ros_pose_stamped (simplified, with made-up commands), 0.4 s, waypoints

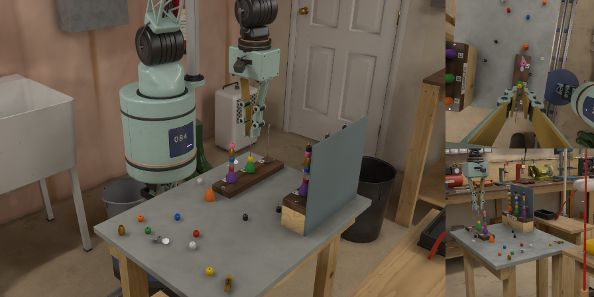R 560 -101 167, 0 0 -100, -100 0 0, 15. Camera 1332 -1043 682, -62 66 -43, 73 69 1
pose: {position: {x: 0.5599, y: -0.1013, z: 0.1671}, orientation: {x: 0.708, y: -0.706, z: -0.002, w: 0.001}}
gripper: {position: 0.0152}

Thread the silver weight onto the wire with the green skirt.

pose: {position: {x: 0.5605, y: -0.1010, z: 0.1156}, orientation: {x: 0.707, y: -0.708, z: 0.001, w: 0.000}}
gripper: {position: 0.0115}
